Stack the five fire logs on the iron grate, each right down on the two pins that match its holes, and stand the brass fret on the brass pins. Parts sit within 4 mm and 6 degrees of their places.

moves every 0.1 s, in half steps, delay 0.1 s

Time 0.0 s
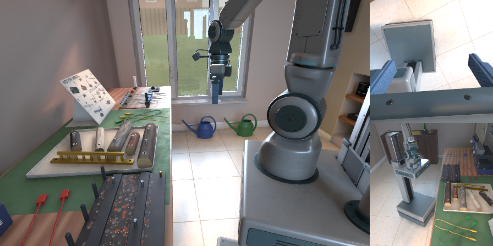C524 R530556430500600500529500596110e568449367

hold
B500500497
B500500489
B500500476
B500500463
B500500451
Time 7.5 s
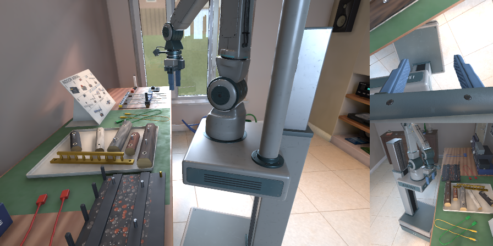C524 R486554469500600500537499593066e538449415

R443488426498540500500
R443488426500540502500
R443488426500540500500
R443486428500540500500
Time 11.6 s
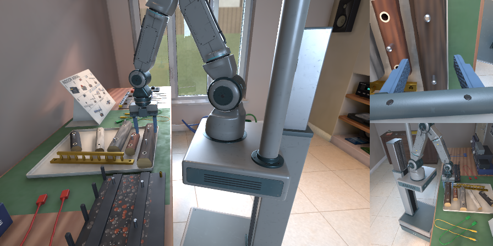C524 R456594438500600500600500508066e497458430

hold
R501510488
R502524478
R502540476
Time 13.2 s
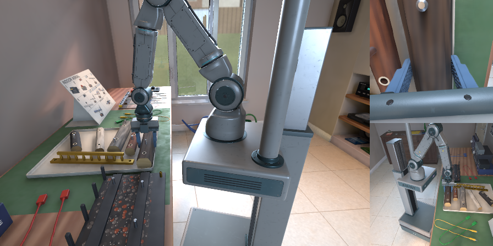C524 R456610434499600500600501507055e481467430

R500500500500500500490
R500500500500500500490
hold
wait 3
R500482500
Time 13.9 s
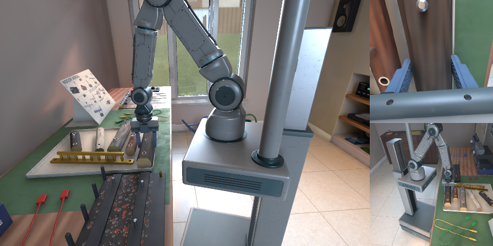C524 R456610434500600500600500507055e481467430

R500460498
R500438484e559462488
R500428464e567460474
R495436431
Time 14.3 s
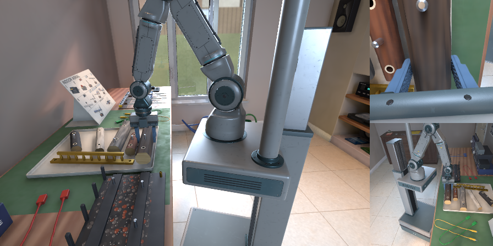C524 R456602432500600500600500507055e488463429

R493450407
R490466393
R491474391
R491482389
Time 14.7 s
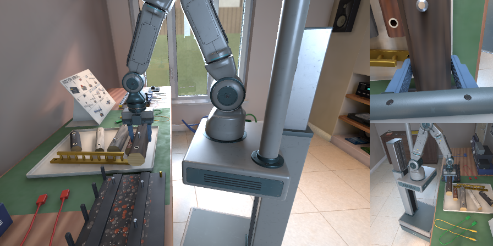C524 R454593413500600500600500507055e497457419

R491484389
R491484387
R491484389
R493484389
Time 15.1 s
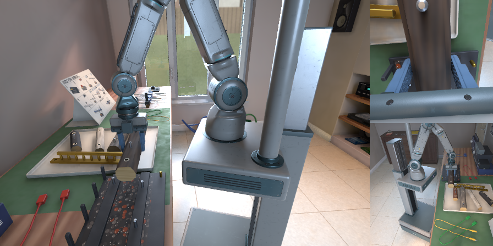C524 R453589391500600500600500507055e497457409

R493484389500500500500
R493484389
R491484389e484514460
R491484389
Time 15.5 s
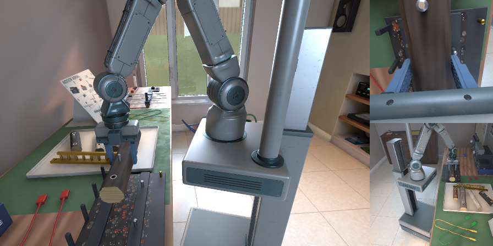C524 R451587368500600500600500507055e496458400

R491484389
R492484393
R494486401
R493488423
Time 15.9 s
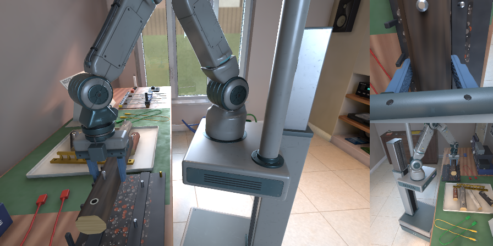C524 R449584347500600500600500507055e493461391

R496490443
R497494472
R499496490
hold
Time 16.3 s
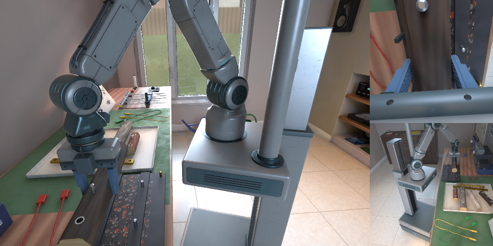C524 R448583336500600500600500507055e492464385

hold
hold
R486514501
R472530499
R466548499
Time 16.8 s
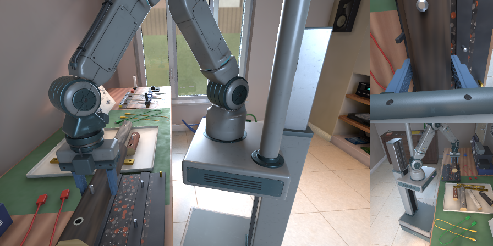C524 R447584337500600500600500507055e491465385

R472552497
R486548499
R494538499
R500528500
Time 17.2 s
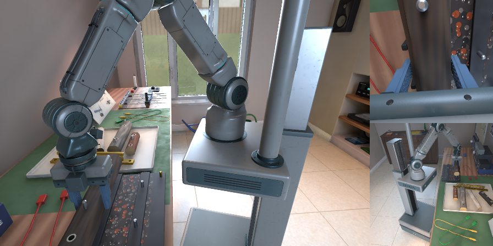C524 R442594336500600500600500507055e484471381

R502522502
R500522500
R500526500
R500530500
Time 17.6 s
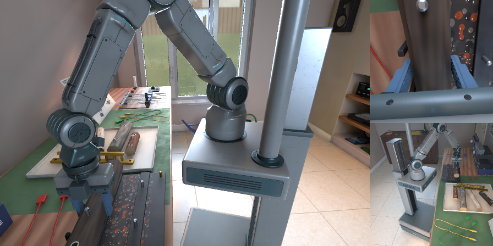C524 R442600336500600500600500507055e481474379

R500526500
R500516502
hold
hold
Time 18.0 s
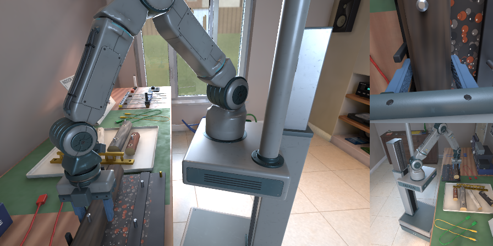C524 R442604336499600500600501507055e479476377

R500506502500500500524
hold
hold
hold
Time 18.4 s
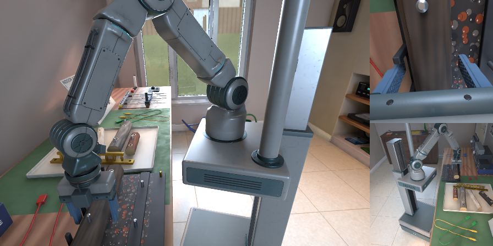C524 R442605336500600500600500507079e479477377

hold
hold
R500480500
R500458502
R498438520e520466540
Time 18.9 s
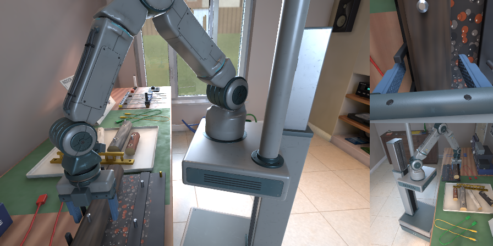C524 R442602336500600500600500507079e480476377

R494434544
R487442575
R484456597
R481474613500502498500
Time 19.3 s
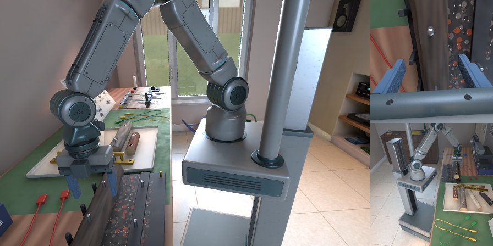C524 R440590346499600500600501507079e484469386

R481484617
R479490616
R481494615
R481496615
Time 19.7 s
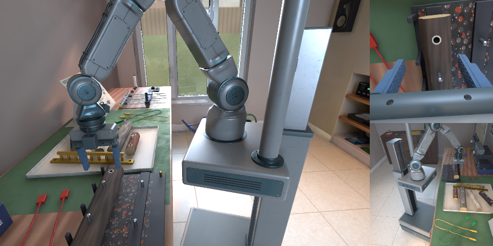C524 R436587369500600500600500506079e487463399

R481498617500502500500
R479500616
R479502616
R481504617
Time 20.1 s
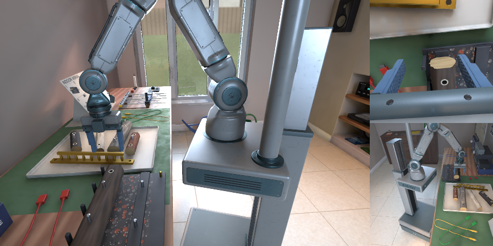C524 R432587393500600499600500506079e488462409

R481506617e493504556
R481510617502502500500e489508555
R479512614
R479514614
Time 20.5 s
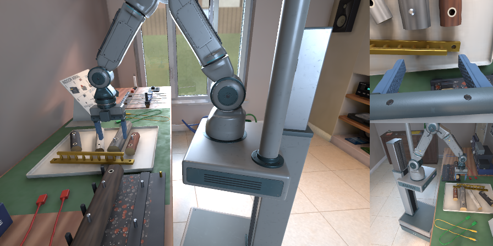C524 R429588416500600500600500505079e486462420

R481516615
R481518617500502502500
R481518615
R481518609
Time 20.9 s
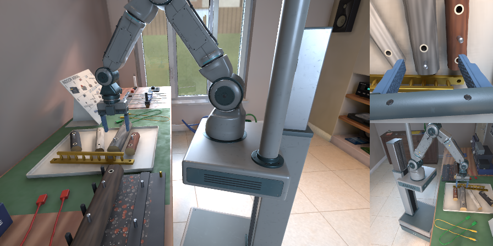C524 R425592439500600500600500504079e483466431

R482518601
R486514581
R490510561
R495504532
